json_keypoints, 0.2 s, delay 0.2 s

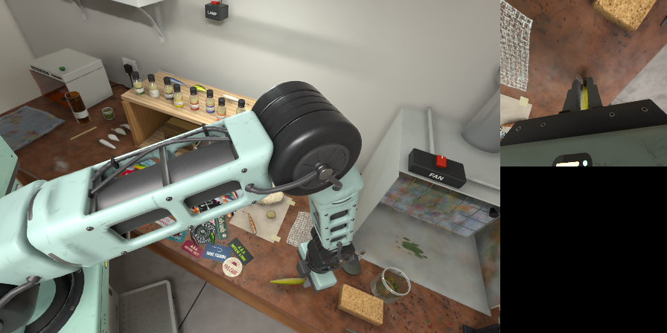R 736 -146 32, 0 0 -100, -6 -100 0, 14. Camera 440 -314 740, 30 63 -72, 94 -34 9
{"arm": {"points": [736.5, -145.9, 151.8, 737.1, -129.1, 31.8, 735.0, -162.6, 31.8]}}

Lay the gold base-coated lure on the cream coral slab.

{"arm": {"points": [737.7, -145.5, 193.7, 738.1, -130.6, 73.7, 736.3, -160.5, 73.7]}}
